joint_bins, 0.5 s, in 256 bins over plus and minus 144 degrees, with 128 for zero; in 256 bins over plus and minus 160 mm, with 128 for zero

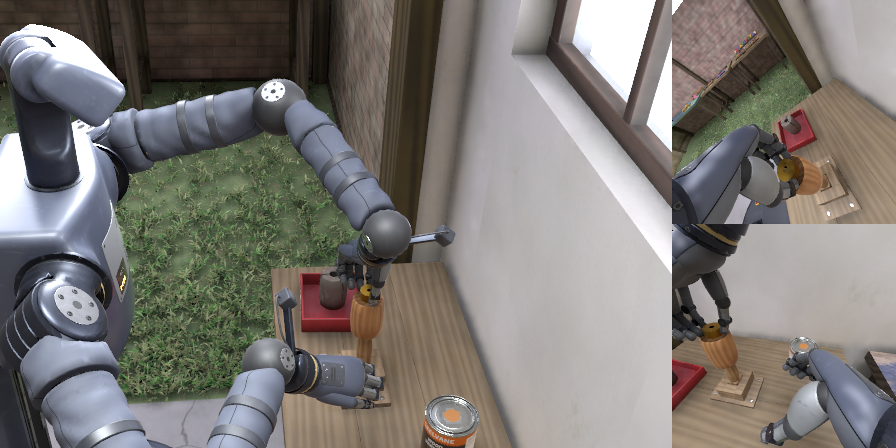R joints 51 60 -67 135 34 -58 98, 461 -111 168, 8 57 -82, 99 -13 0, 85, tips 15 -3 125, 21 96 125, 4 96 125, -12 97 122, -28 97 106. L joints 108 -1 -114 72 103 -109 160, 531 35 226, -1 -1 -100, 8 -100 1, 27, tips 15 -26 125, 21 -68 125, 4 -67 125, -12 -67 121, -28 -69 109. Torso joints 528. Base. Camera 294 -1014 1117, 13 81 -57, 99 -13 4

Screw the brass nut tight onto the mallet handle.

128 128 128 128 128 128 128 225 128 128 128 128 128 128 128 128 128 128 128 128 128 128 128 128 128 128 128 128 128 128 28 128 123 127 127 132 127 128 126 128 128 130 128 128 130 128 128 128 128 128
